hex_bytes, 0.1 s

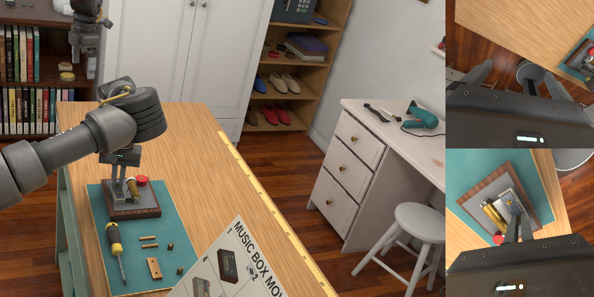R -140 833 1119, 0 100 0, -100 0 -8, 8. L -321 631 1413, 0 100 0, 59 0 -81, 110. Base. Camera 910, 10 51 86, 98 -20 0

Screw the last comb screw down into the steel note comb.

7FC7FF7FE805802813D1C800800800800800800000800800800
